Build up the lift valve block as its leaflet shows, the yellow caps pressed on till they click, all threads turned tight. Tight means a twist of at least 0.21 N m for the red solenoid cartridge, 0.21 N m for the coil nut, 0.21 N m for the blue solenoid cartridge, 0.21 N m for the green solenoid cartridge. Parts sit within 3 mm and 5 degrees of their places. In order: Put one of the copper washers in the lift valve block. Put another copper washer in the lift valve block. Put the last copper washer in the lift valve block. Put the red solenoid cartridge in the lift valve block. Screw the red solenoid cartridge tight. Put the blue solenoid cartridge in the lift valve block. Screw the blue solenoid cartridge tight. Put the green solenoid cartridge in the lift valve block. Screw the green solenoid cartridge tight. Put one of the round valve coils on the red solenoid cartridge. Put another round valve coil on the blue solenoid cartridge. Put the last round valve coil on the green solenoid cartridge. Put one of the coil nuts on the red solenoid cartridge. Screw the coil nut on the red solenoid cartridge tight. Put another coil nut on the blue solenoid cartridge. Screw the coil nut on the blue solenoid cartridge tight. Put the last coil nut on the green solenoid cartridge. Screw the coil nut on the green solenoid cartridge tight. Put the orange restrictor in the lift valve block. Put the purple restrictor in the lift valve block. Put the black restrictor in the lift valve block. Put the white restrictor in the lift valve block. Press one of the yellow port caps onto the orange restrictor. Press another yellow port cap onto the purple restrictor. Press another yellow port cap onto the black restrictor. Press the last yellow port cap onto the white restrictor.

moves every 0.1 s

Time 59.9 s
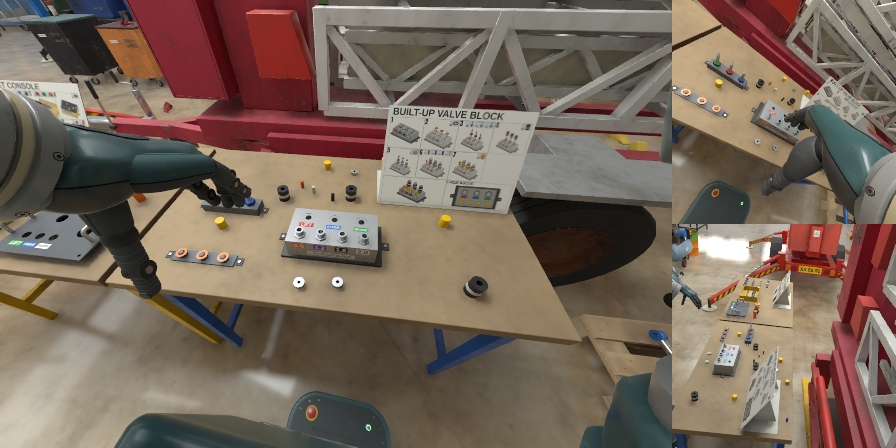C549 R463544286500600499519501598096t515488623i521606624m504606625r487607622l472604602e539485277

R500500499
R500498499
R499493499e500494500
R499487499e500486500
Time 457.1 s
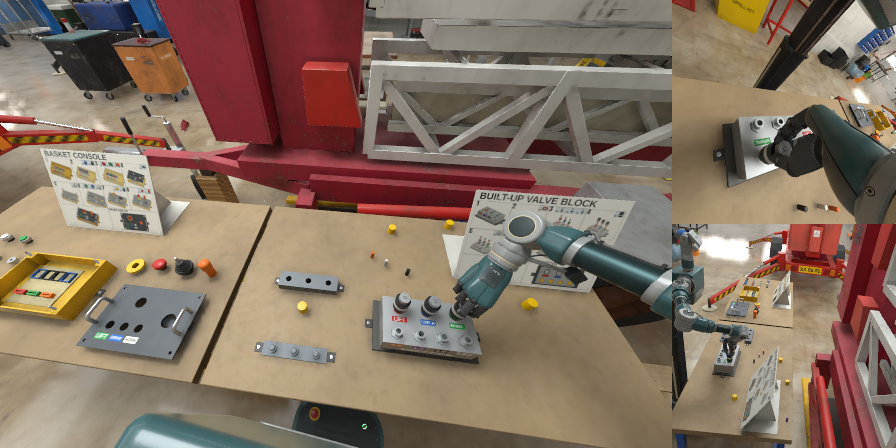C549 R583635301499600500428499430015t515530624i524556625m506564626r490540561l479539555e622557251

R498499499500507500500i497488495m499484493r500500497l500500498
R498499499500515500500l500501498
R497499500501518500500r500501498
R497499500501518500500t506529488i497491496r500501498l500501499
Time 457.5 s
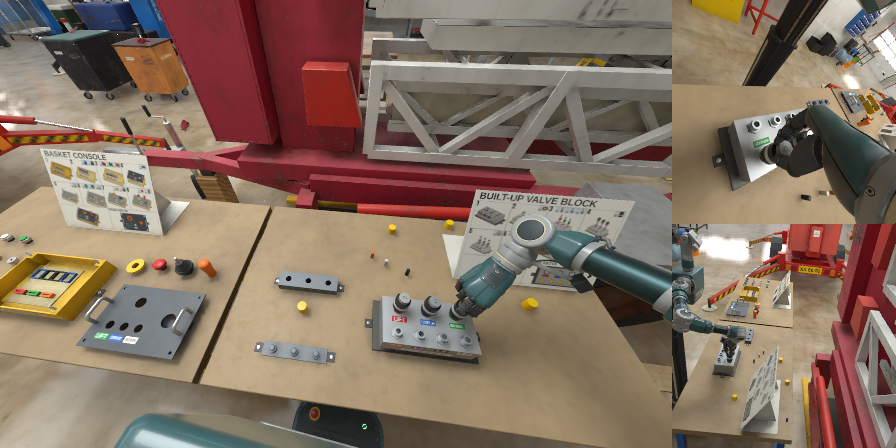C549 R583635301499600500417499444014t511530624i524553624m506565626r490540558l479540552e623558247

R497499501500512500500
Rt510528489i498493497m499482492r500501499l500501499
hold
hold
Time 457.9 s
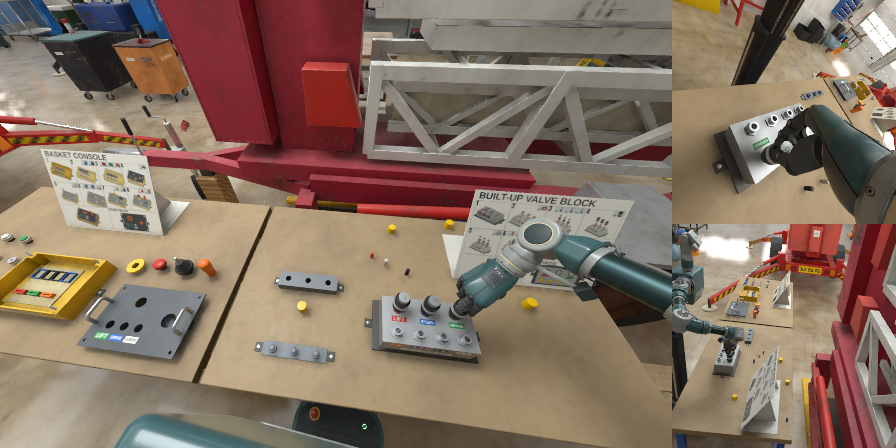C548 R583635300499600499412499452005t520538622i522551623m507565625r490541557l479541551e624558245

R499499500500500500500t498520491i499493497m498479490r499501499
Rt496517493i498489496m499484494l500501500
Rr499501499
Ri497487495r500501499
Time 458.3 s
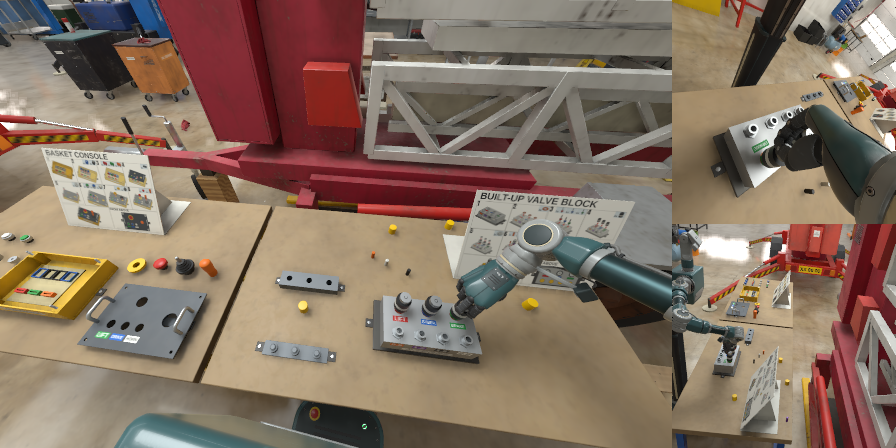C548 R584635300499600498412498452000t522548619i524554625m506561625r490542556l478542551e624558245

Rt496512494i497485494m499485493
Rt495506497i498490496m499489495r500500501l501499501
Rt494491503i499503499m499500499r500499504l501497503
Rt493476505i499516501m500509500r500498508l501498507
Rt493474504i500514500m500510500r500499505l500499504
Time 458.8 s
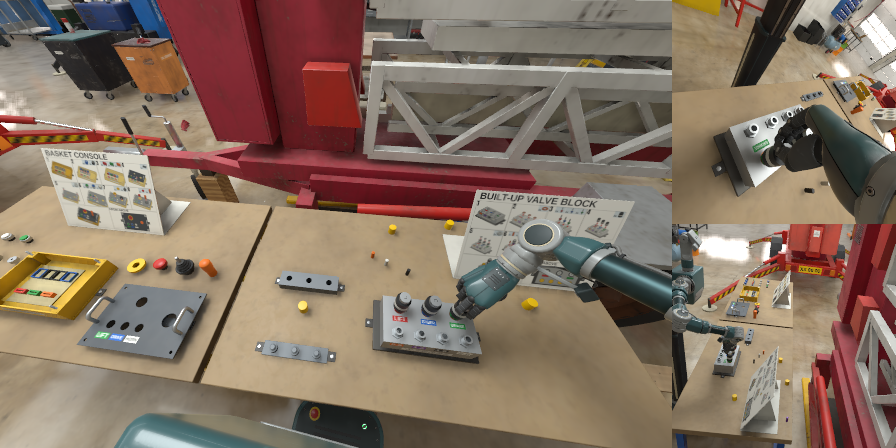C548 R584635300499600498412498452004t522544620i524560625m506564625r490541560l479540555e624558245

Rt492473504i500512500m500509500l500500502
Rm500504500r500500502l500500502
Rt499497500i500502500m500501500
Rt500503500m500499500r500500502
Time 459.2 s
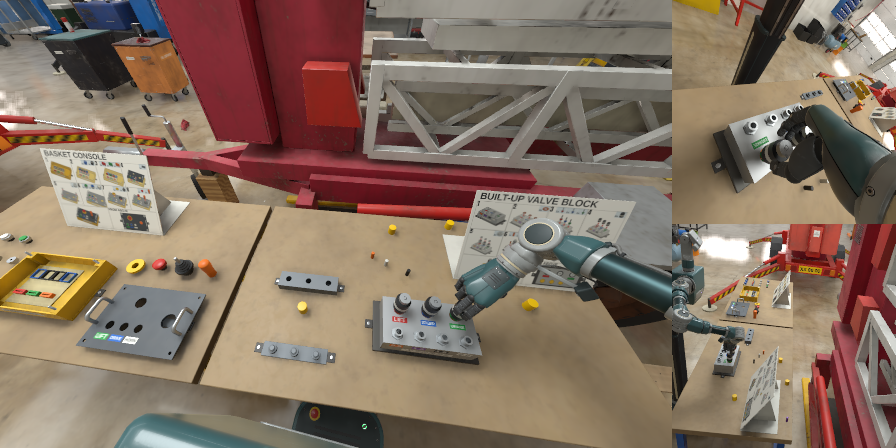C549 R584635300499600499412499452039t514518624i524572625m506572625r490541564l479540558e624558244

Rt501504500i500499500r500500502l500500501
hold
R498500501501494500500r500499501
R496499502501485500500
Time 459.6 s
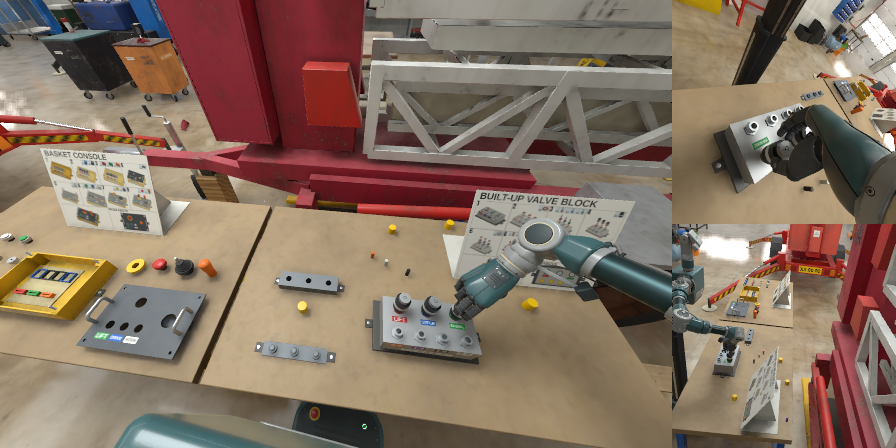C549 R584635300499600499414499449034t515522624i524571626m506572625r490541566l478540559e624558245

R496499502501481499500
R498499501500480499500
R499500499500480500500
R499500499500480500500
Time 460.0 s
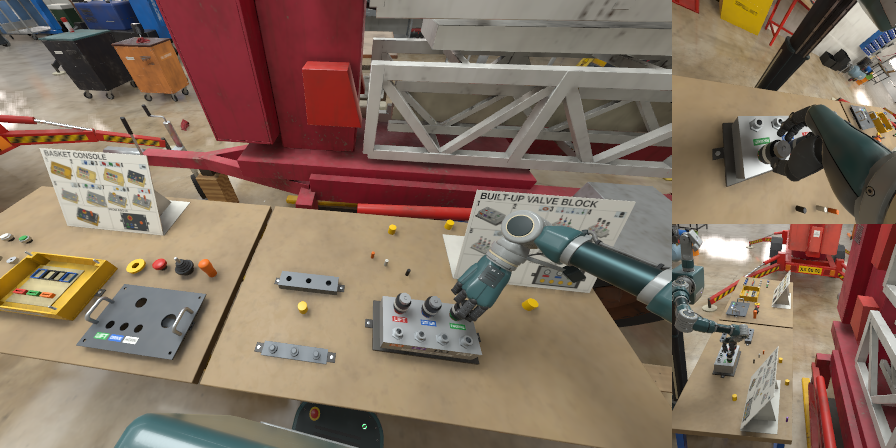C549 R583635301499600500432499426034t515522624i524571626m506572625r490540566l478540559e622559251

R499500499500480499500
R499499499500481499500e495497514
R499499499500487500500
hold
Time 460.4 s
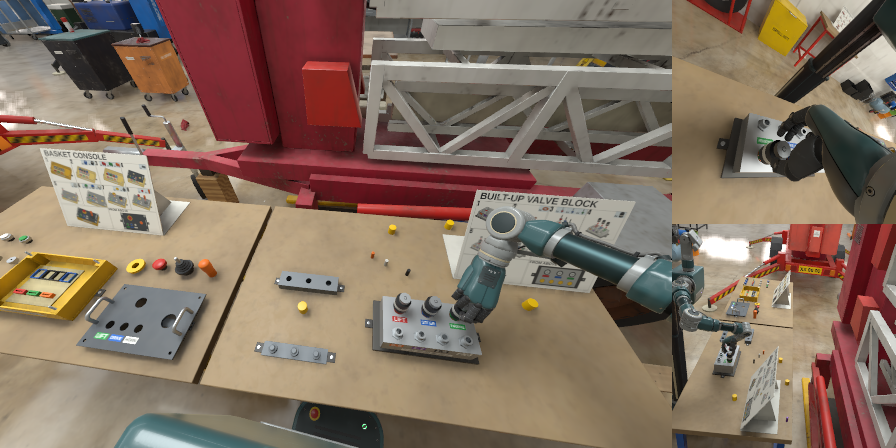C549 R583635301499600500453500411034t515522624i524571626m506572625r490540566l478540559e620558256

hold
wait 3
R499499499
hold
hold
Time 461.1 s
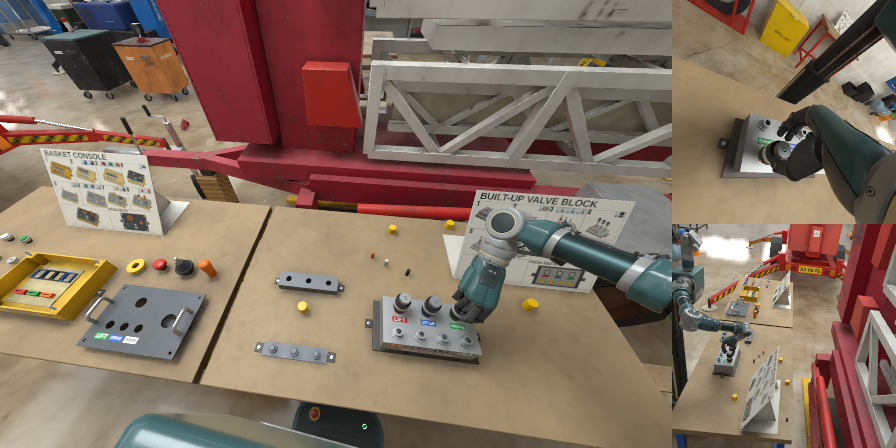C549 R584635301499600500454499411034t515522624i524571626m506572625r490540566l478540559e620558256

R498499499500517500500m500499500
R498499499500531500500t500502500i500497500m500498500
R500499498500524500500t500504500i500494500m500495500
Rt500504500
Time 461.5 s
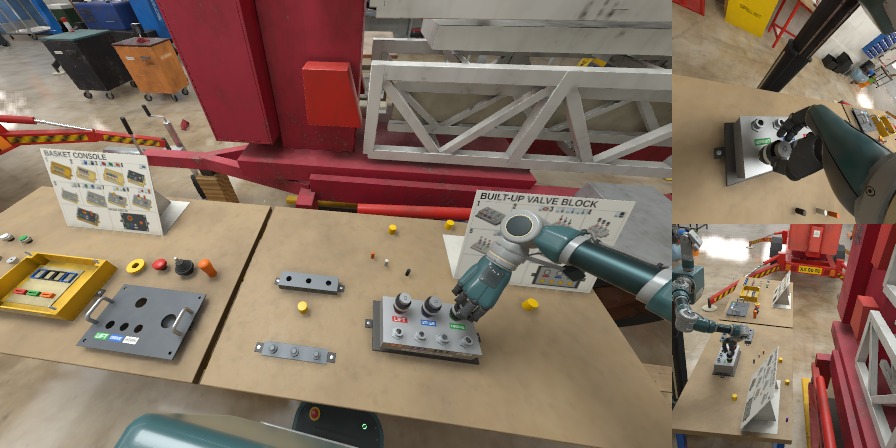C549 R583635301499600500430499428030t515524624i524568626m506569625r490540566l478540559e622558251

Rt500504500i500494500m500495500
Rt500503500i500494500m500495500
Rt500504500i500494500m500495500
Rt500499500i500494500m500501500
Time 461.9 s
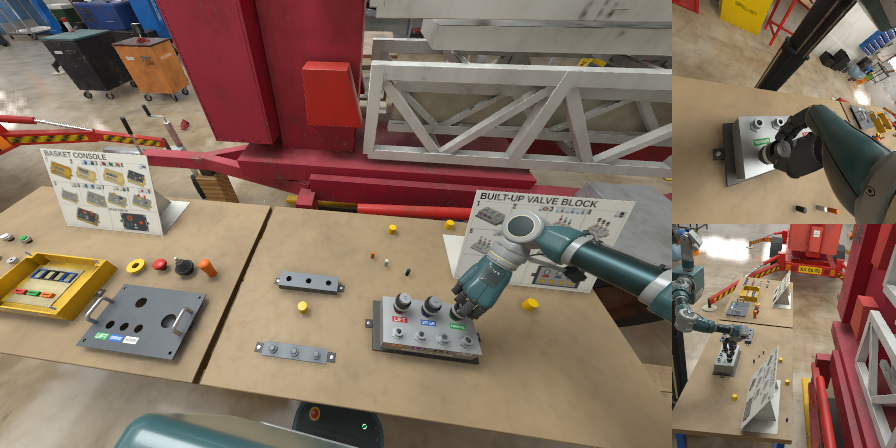C549 R583635301499600500429499429020t515527624i524561626m506565626r490540566l478540559e622558251

R499500499i500494500
Rt500501499i500498499m500498499
Rt501512498i498495498m500492498r500500499l501500499
Rt501518495i498492496m500490496r500500497l501500497
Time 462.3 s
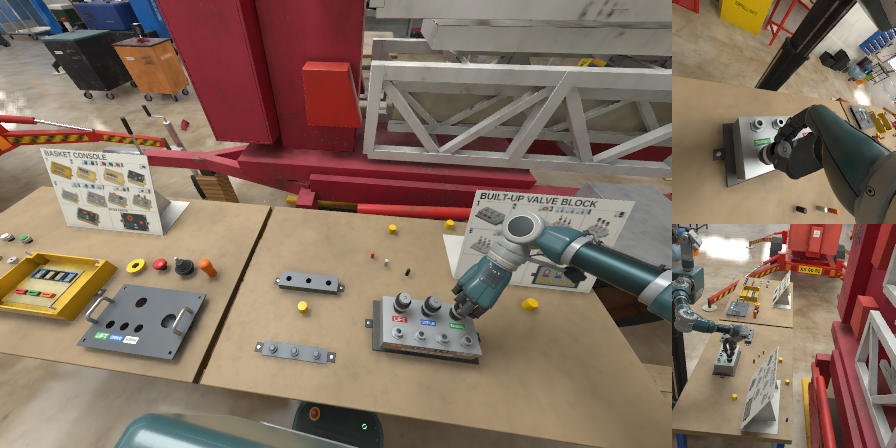C549 R583635301499600500430499429018t515528624i524558626m506564625r490540566l479539559e622558251

Rt501520494i498490496m500490496
Rt501520494i498489496m499489496r500500497l501500497
Rt502520493r500500497
R498499500500502500500t502522493m499488495r500500497l500500498
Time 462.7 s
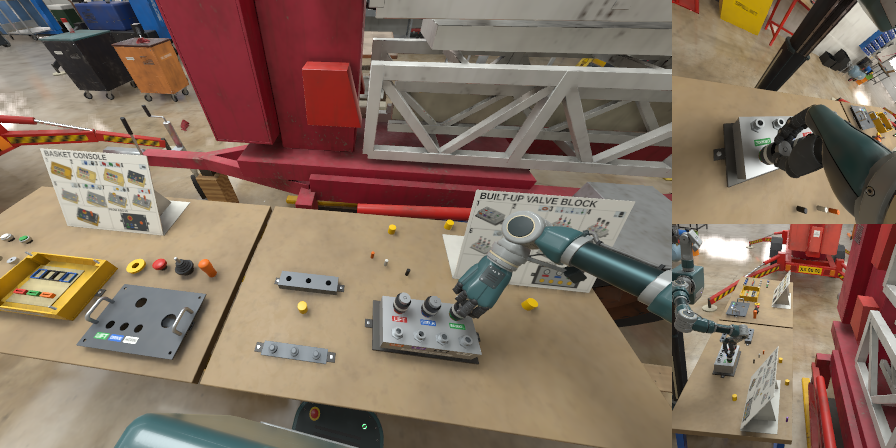C549 R583635301499600500429499429016t515530624i524556625m506564625r490540561l479540555e622558251

R498499500500508500500t502525491i497489495m500486494r500500497l500500498
R498499500500515500500t503527490i497488495m500484493r500500497l500500498
R497499500501518500500t504527489r500501497l500501498
R497499500501518500500
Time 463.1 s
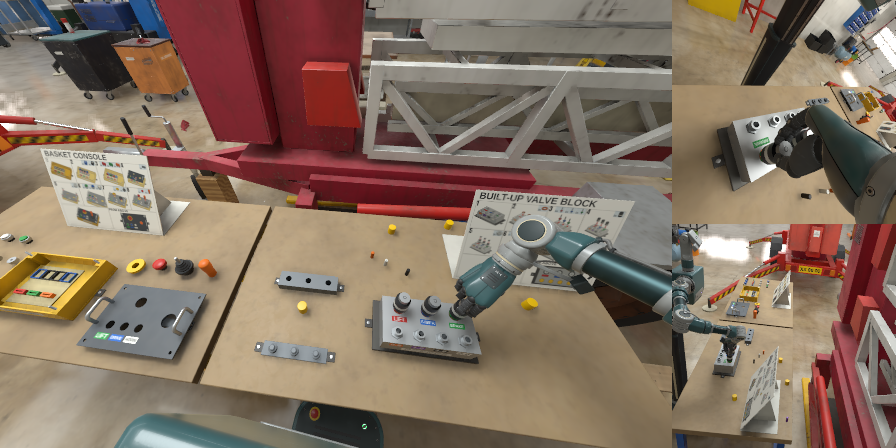C548 R583635301500600500416500445015t512530624i523555625m507565626r490540558l479540552e623559247

R498499501500512500500t507528489l500501499
Ri498490495r500501499l500501499
Rt505527490i498489496m498480492
Rt497520492i499494498m499479490r500501499l500501499
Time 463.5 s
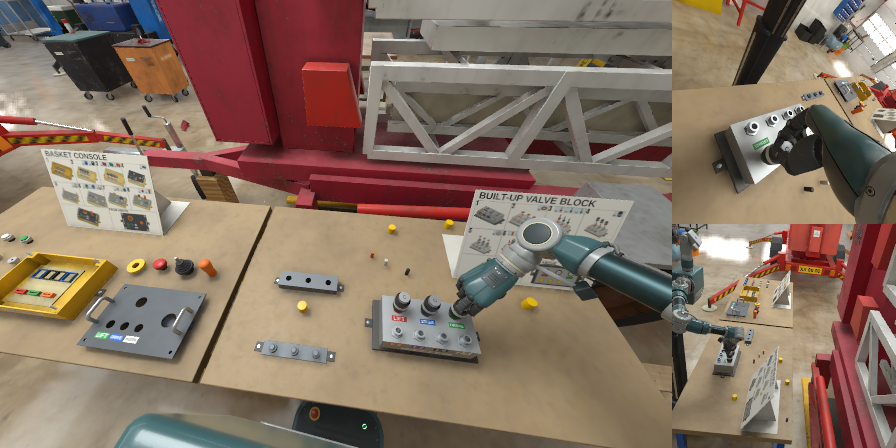C548 R583635301500600499413499451005t520537622i523549623m506565626r490541557l478541551e624559245

R499500500500500500500
R499500500m499478490r499501499
Rt496521492i498492497r499502499
hold
Rt497518493i499494497m496482492r500501500
Rt499508497i500498499m498492497r500499500
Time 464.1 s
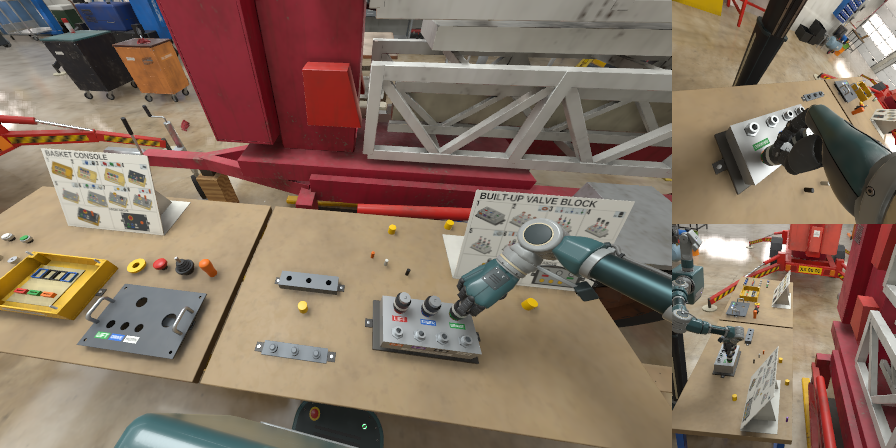C548 R584635300500600499413499451004t519536623i523547623m507564626r490543556l478542551e624559245

Rt501500500i500501500m501500500
Rt500499500i500502500m501501500
Rt500498500i500503500m501501500
Rt499498499i500503500m501501499
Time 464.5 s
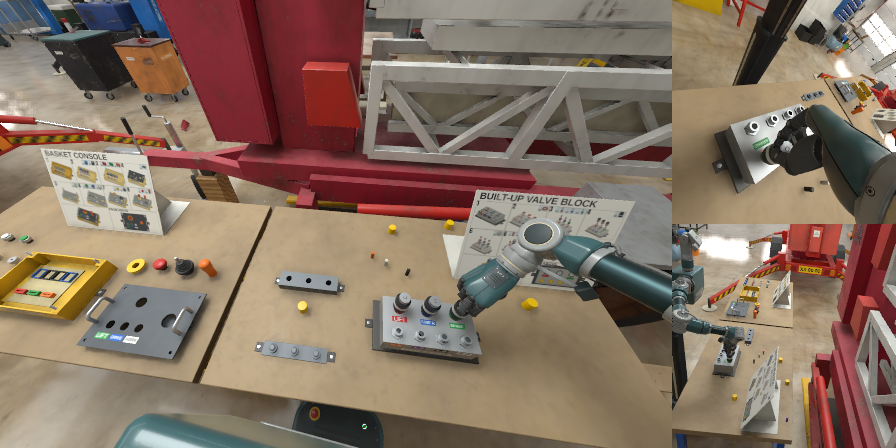C548 R584635300500600499413499451009t520534623i523550623m509567626r490542556l478542551e624559245

Rt499495500i500506501m501503500r500500501
Rt498489501i502520502m499509499r500498503l500499501
Rt497490501i502522502m498509499r500499506l501498505
Rt497493501i501523501m497504500r500499504l500498504
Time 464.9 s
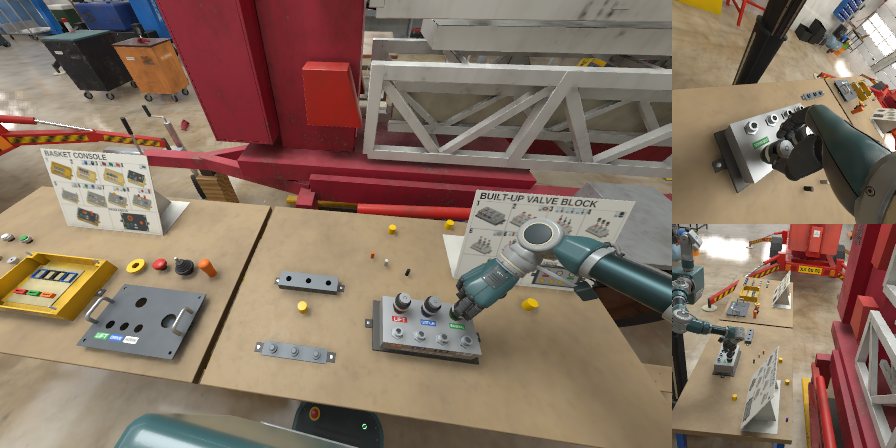C549 R584635300500600499413499451034t517524624i524570624m508576625r490541560l478540554e624559244

Ri499507501m498498501l501498506
Rt498499501i499499501m499496501r500500502
Ri500495501l501500504
R498499500501498500500t499500500i500497500r500500502l500500502
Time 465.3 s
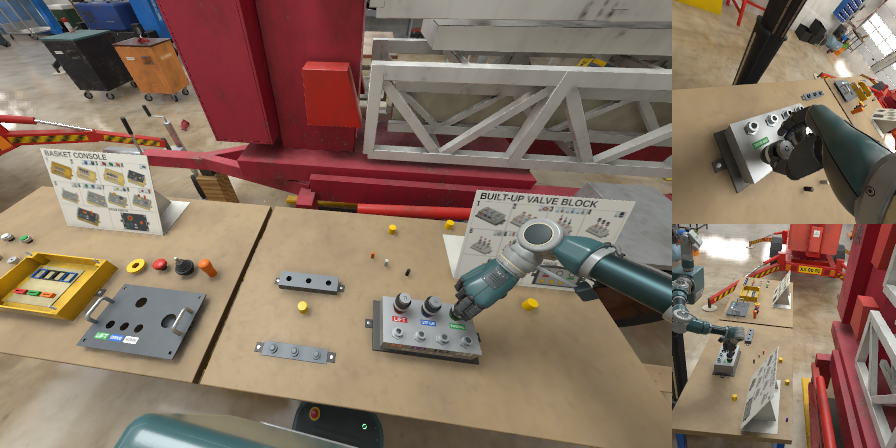C549 R584635300500600499413499451035t515522625i524572626m507572626r490541563l479539559e624559244

R497499502501496500500r500500502
R497499502501495500500r500500502
R498499501500494500500m500499499r500500502
R498499500500494500500
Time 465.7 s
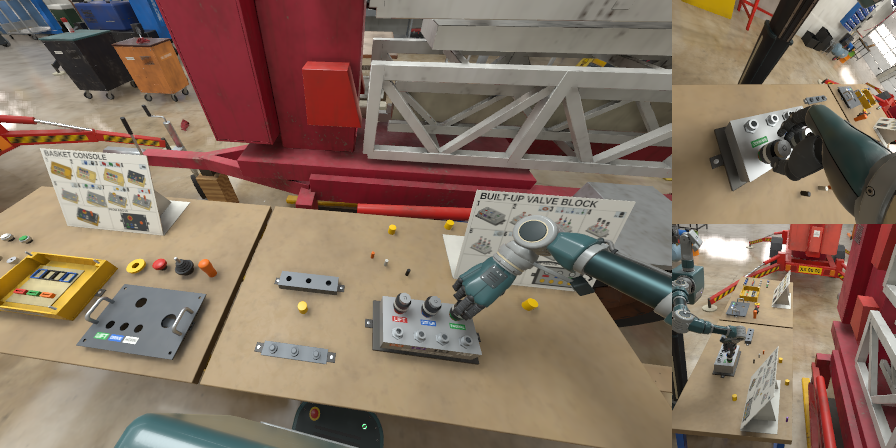C549 R583635301499600500417499444034t515523624i524571625m507571625r490540565l478539560e623559246

R496499501500494500500
R496500501500494499500
R497500500500495499500
R498499499500497500500
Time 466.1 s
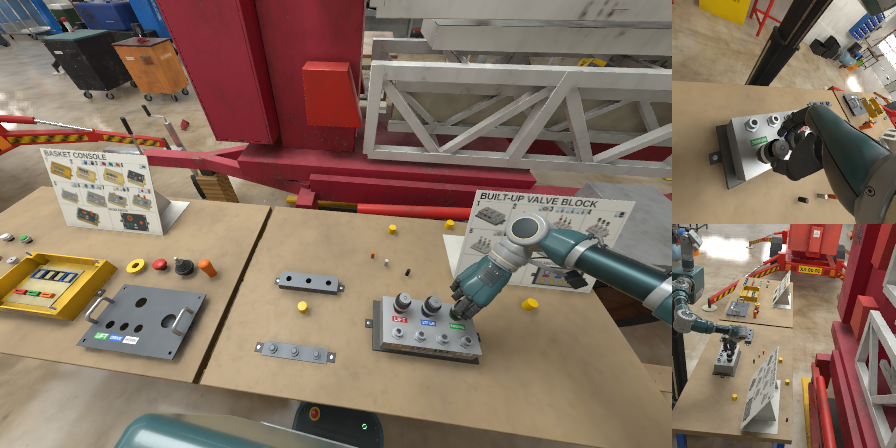C549 R582635301500600500422500438034t515523624i524571625m507571625r490540566l478539560e623559249

hold
hold
R499500500500493500500i500499500
R499500500500487500500t500503500i500497500m500498500
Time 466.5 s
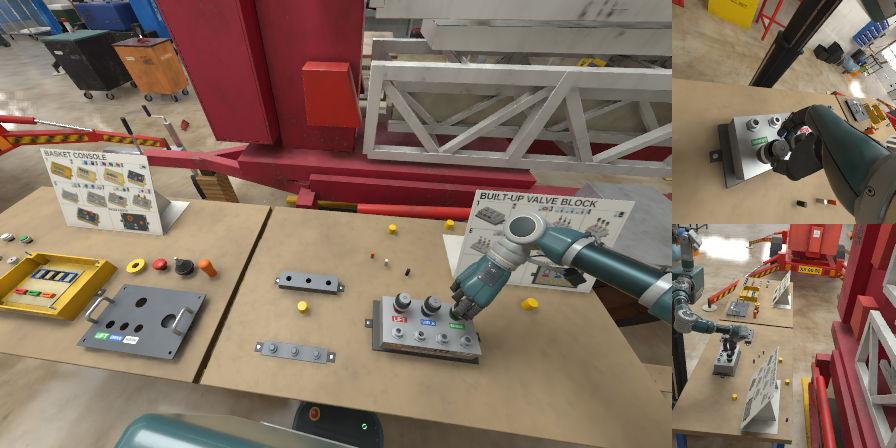C549 R582635302499600500427499432033t515523624i524571625m507571625r490540566l478539560e622559250

R498500500500490500500t500505500i500495500m500496500
Ri500495500m500496500
Rt500504500i500495500m500496500
Rt500499500i500495500m500496500
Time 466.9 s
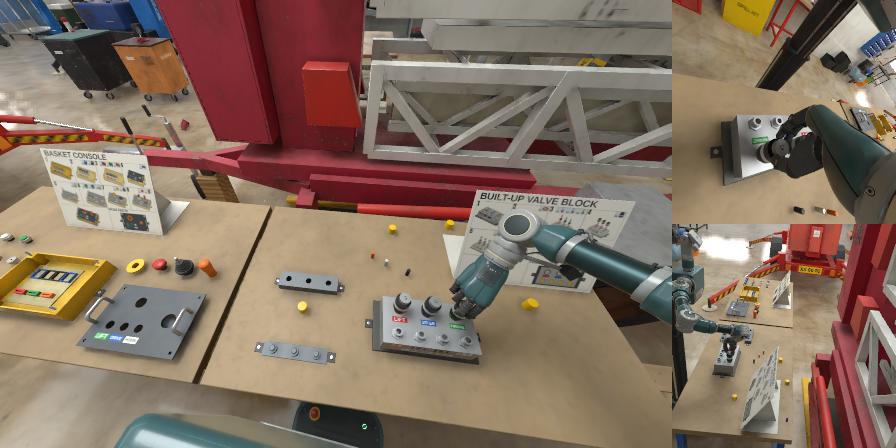C549 R582635302499600500431499428024t515526625i524565625m507566625r490540566l478539560e622560252

Ri500495500m500496500
Ri500495500m500496500
Ri500499500m500495500
Rt500507499i499497499m500498499
Rt501517496i499493497m499495497r500500498l501501498
Rt502523493i498489496m499492496r500500497
